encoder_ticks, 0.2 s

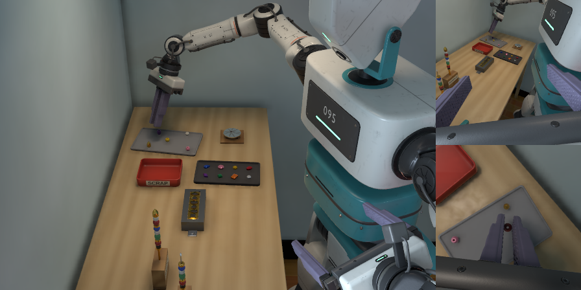R joints 60 98 -80 77 -65 57 -48, 383 -641 906, 35 12 -93, 34 -94 0, 14. L joints 5 53 35 116 -40 103 -27, 279 258 1180, -6 -95 -32, -96 -4 29, 128. Torso joints 397. Base. Camera 677 799 1780, -28 -79 -55, -94 34 -1
2735,3158,1143,2928,1305,2696,1498,14,2110,2656,2441,3362,1596,3226,1745,128,397,0,0,2048

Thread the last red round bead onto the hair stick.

2802,3190,1125,3058,1229,2705,1623,9,2110,2656,2441,3362,1596,3226,1745,128,397,0,0,2048
